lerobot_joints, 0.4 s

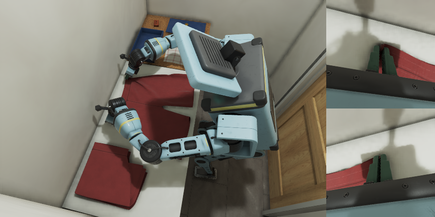R joints 107 30 -81 77 -119 68 -130, 693 -183 23, 44 7 -90, -1 -100 -8, 3. L joints 105 23 -77 71 57 -75 48, 696 149 18, 40 0 -91, -1 -100 0, 8. Torso joints 358. Base. Camera 279 635 1059, 10 -51 -85, -98 -21 0
{"right_j1.pos": 106.7, "right_j2.pos": 30.5, "right_j3.pos": -81.3, "right_j4.pos": 76.9, "right_j5.pos": -118.6, "right_j6.pos": 68.2, "right_j7.pos": -129.7, "right_grip.pos": 3, "left_j1.pos": 104.8, "left_j2.pos": 22.8, "left_j3.pos": -77.3, "left_j4.pos": 71.3, "left_j5.pos": 56.7, "left_j6.pos": -75.0, "left_j7.pos": 48.2, "left_grip.pos": 7, "t1.pos": 358.4, "forward.pos": 0.0, "left.pos": 0.0, "turn_left.pos": 0.0}

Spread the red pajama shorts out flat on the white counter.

{"right_j1.pos": 106.7, "right_j2.pos": 30.4, "right_j3.pos": -81.4, "right_j4.pos": 76.7, "right_j5.pos": -118.6, "right_j6.pos": 68.2, "right_j7.pos": -129.7, "right_grip.pos": 1, "left_j1.pos": 104.7, "left_j2.pos": 23.4, "left_j3.pos": -77.4, "left_j4.pos": 71.5, "left_j5.pos": 56.6, "left_j6.pos": -75.0, "left_j7.pos": 47.7, "left_grip.pos": 44, "t1.pos": 358.3, "forward.pos": 0.0, "left.pos": 0.0, "turn_left.pos": 0.0}
